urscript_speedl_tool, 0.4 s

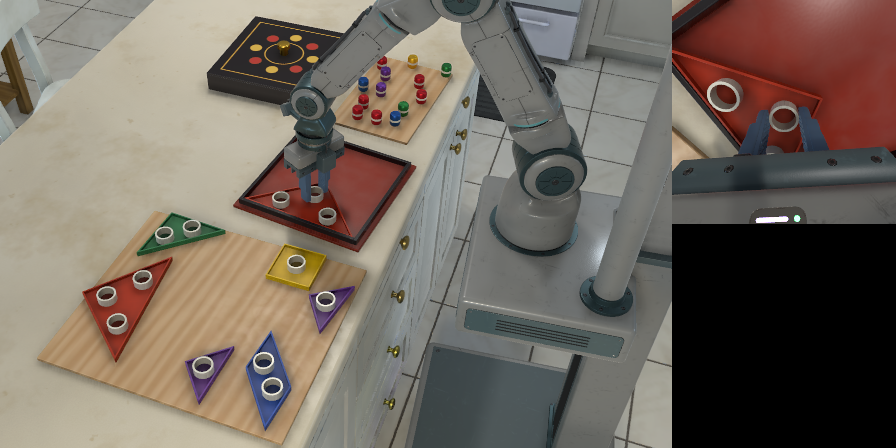R -42 1065 1199, -1 100 0, 76 1 65, 33. Base. Camera 1096, 0 69 72, 100 0 0

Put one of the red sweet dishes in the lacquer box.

speedl(in_tool([0.000, 0.000, 0.002, 0.00, 0.00, 0.00]), a=5)
rq_move(144)
set_base([0.000, 0.000, 0.000])
